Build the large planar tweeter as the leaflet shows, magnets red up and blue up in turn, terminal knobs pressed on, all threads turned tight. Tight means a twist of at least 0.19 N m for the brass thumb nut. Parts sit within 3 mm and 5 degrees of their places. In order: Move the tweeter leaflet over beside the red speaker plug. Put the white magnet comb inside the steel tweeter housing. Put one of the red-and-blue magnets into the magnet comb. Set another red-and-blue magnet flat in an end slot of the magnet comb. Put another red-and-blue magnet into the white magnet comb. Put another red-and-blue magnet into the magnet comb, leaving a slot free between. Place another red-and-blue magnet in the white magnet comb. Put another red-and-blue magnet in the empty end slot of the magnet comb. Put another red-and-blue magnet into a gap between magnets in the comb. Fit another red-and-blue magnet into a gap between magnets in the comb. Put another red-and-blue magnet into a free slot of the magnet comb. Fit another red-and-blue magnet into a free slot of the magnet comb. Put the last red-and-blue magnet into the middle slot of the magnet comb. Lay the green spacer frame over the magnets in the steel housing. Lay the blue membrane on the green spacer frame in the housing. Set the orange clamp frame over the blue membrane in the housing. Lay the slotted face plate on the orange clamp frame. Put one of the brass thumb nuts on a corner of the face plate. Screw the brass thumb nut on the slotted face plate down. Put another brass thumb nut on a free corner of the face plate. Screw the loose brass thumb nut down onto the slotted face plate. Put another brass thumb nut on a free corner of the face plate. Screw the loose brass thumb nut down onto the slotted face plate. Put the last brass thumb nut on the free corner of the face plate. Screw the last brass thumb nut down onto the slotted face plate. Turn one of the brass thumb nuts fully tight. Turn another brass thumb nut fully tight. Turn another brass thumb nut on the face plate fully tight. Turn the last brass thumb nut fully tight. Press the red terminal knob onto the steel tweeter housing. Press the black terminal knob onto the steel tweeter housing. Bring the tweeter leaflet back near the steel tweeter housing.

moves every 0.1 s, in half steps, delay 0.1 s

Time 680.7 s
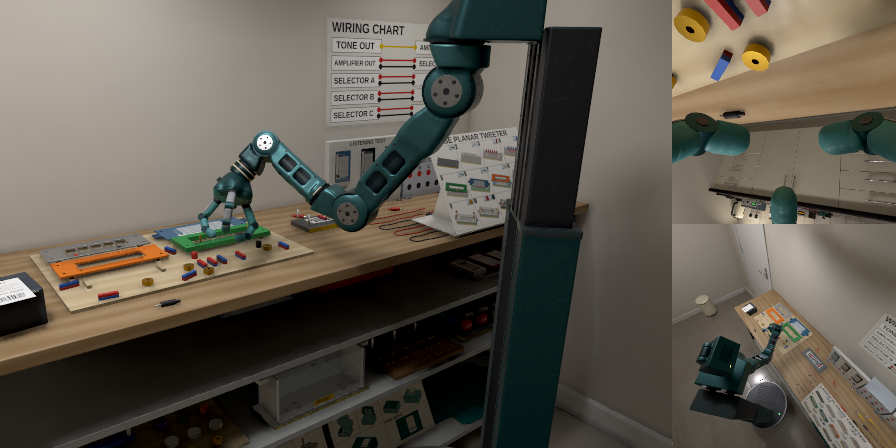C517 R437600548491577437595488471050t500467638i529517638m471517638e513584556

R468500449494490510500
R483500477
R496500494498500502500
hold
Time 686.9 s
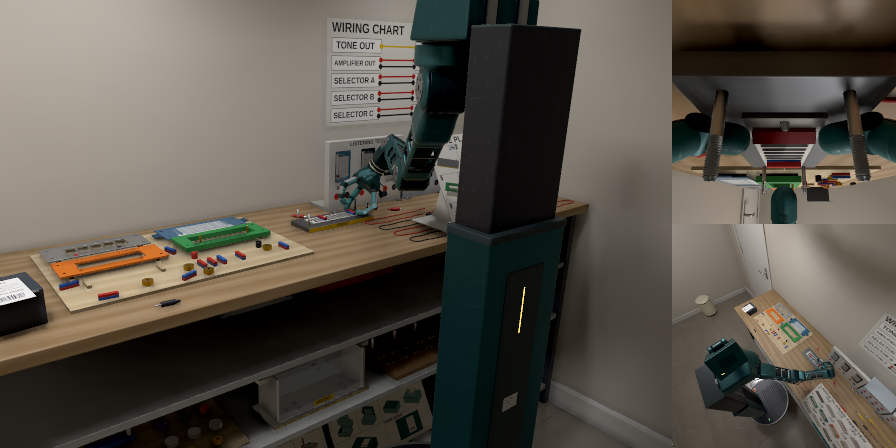C517 R514616674447575460522467408050t500467638i529517638m471516638e554575615

Rt500500501i499499500m501499500
Rt500501499i496498498m503498498
Rt500504496i493496495m505497496
Rt500507496i491495495m508495496
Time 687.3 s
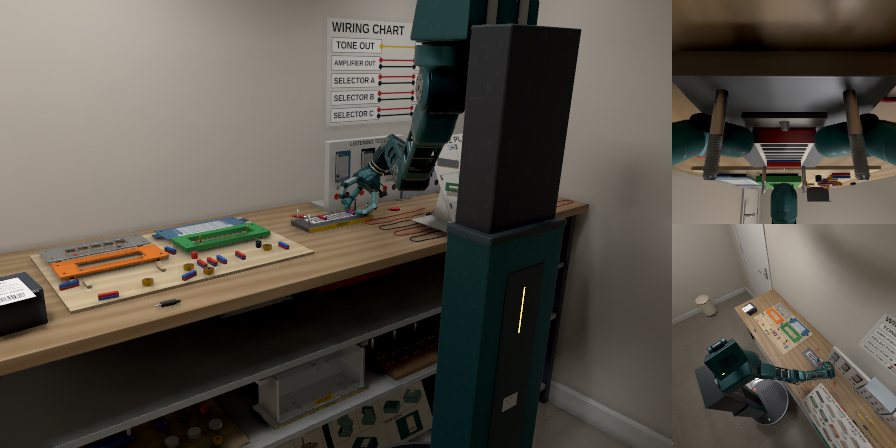C517 R514616674447575460522467408043t500469637i526515637m476514636e554575615

hold
Rm503498499
hold
hold
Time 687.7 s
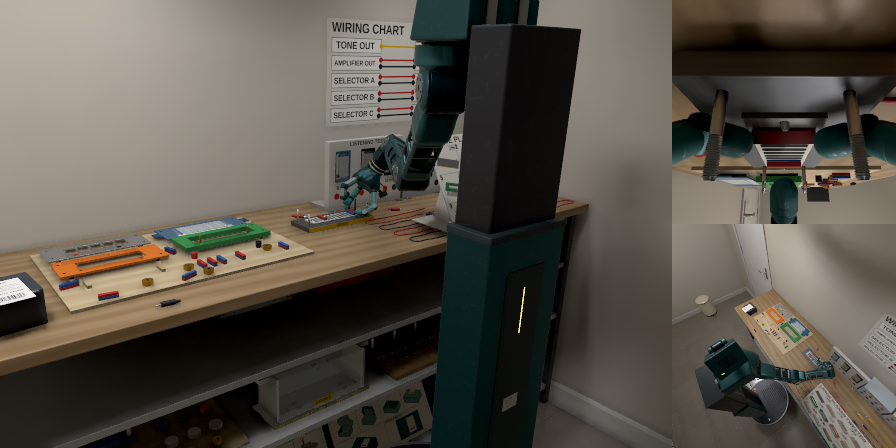C517 R514616674447575460522467408038t500469637i526515637m482510633e554575615

R499492499504500496500
R499484499509500487500
R497488497515500481500
R496496496519500476500
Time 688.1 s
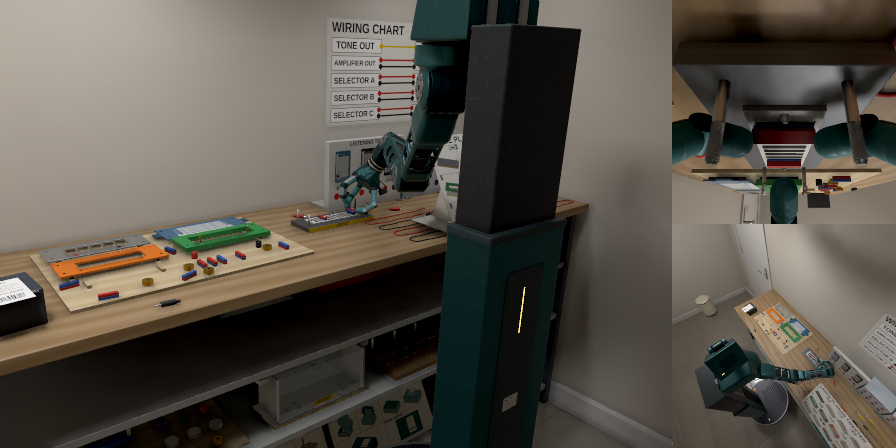C517 R514614674452580464520470407038t500469637i526515636m482510632e552577613

R493498496518500474500
R493500496518500474500
R496500496518500474500
R496502496518500474500
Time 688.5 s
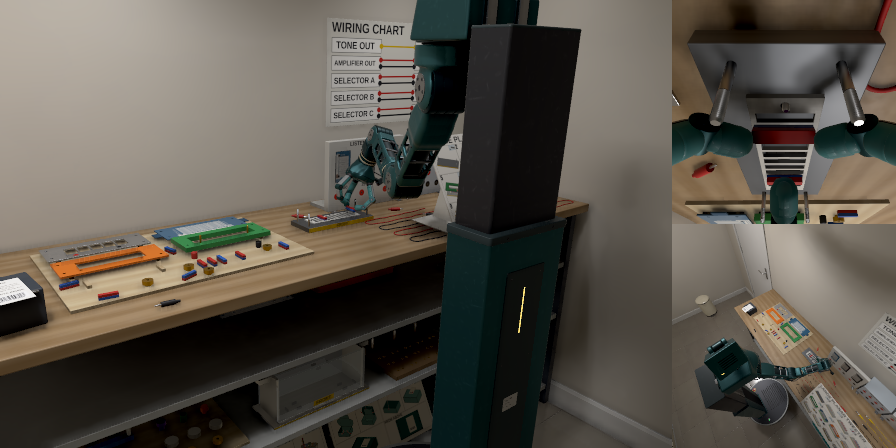C517 R513615674468592477515480403038t500469637i526515636m482510632e547580608

R496500496520500475500
R496502496520498475500
R496502496518498474500
R496502496518500474500
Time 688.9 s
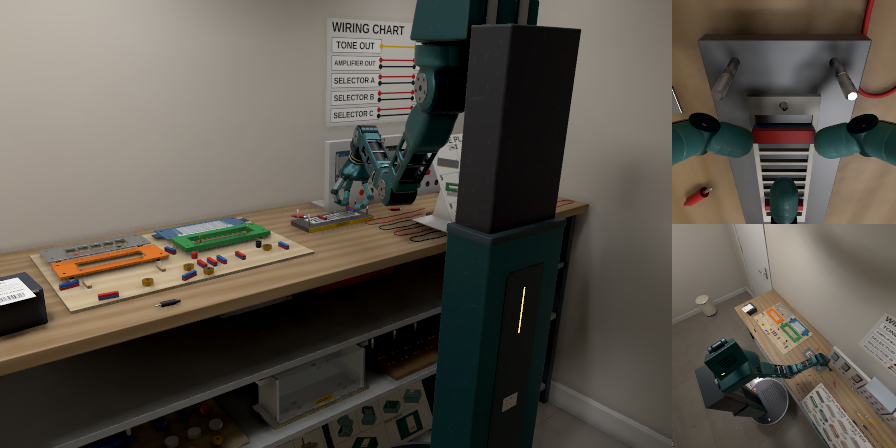C517 R513615673487599491513492401038t500469637i526515636m482510632e542583603

R496500496519500476500
R496500496516500479500
R497502497509500487500
hold
